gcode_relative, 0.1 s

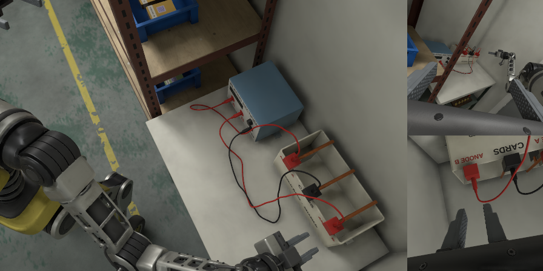R 157 -777 239, 71 -52 -47, 59 80 1, 26. L 330 85 395, 8 -99 -7, -94 -9 32, 110. Base. Camera 5 -599 1027, 34 18 -92, 45 -89 -1

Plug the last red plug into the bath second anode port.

M2
